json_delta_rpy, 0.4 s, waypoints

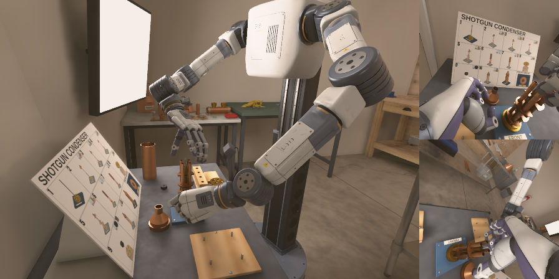R 521 112 199, 19 16 -97, -45 89 6, 96, tips 15 -10 123, 21 101 126, 4 105 125, -12 105 122, -27 100 105. L 569 197 96, -12 -76 -64, -99 15 0, 11, tips 18 -28 107, 18 -66 108, 6 -43 74, -10 -40 66, -21 -39 59. Base. Camera 815 694 464, -51 -80 -31, -85 53 3

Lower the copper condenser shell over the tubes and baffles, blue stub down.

{"right": {"position": {"x": -14.1, "y": -65.6, "z": 17.6}, "rotation": {"roll": -4.5, "pitch": 11.1, "yaw": -15.8}, "grip": 0.86, "thumb": {"thumb_x": 0.0, "thumb_y": 8.0, "thumb_z": 1.0}, "index": {"index_x": 0.0, "index_y": -1.8, "index_z": -0.7}, "middle": {"middle_x": 0.0, "middle_y": -8.8, "middle_z": 0.0}, "ring": {"ring_x": 0.0, "ring_y": -7.8, "ring_z": 0.1}, "little": {"little_x": -0.6, "little_y": -3.3, "little_z": 1.6}}, "left": {"position": {"x": -0.1, "y": -0.2, "z": 0.1}, "thumb": {"thumb_x": 0.0, "thumb_y": 0.1, "thumb_z": 0.0}, "index": {"index_x": 0.0, "index_y": 0.1, "index_z": 0.0}, "middle": {"middle_x": 0.0, "middle_y": 0.0, "middle_z": 0.1}, "ring": {"ring_x": 0.0, "ring_y": -0.1, "ring_z": 0.2}, "little": {"little_x": 0.1, "little_y": -0.3, "little_z": -0.8}}, "base": {"forward": 0.0, "left": 0.1, "turn_left": 0.0}}
